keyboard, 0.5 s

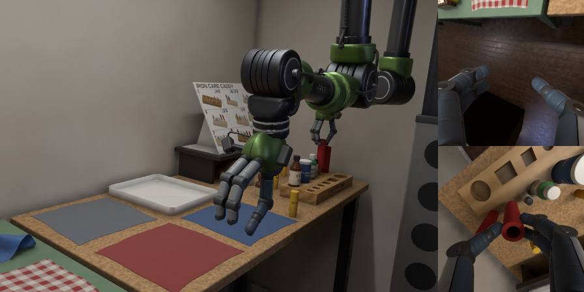R 431 245 1516, -1 100 -1, -90 -1 -43, 22, tips 0 -19 145, 12 21 147, -12 20 146. L 47 224 572, -32 86 -40, 54 52 67, 60, tips 0 39 145, 12 -38 146, -12 -38 146. Base. Camera 1226, 1 19 98, 100 -6 0

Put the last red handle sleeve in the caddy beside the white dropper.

R> f11 x15
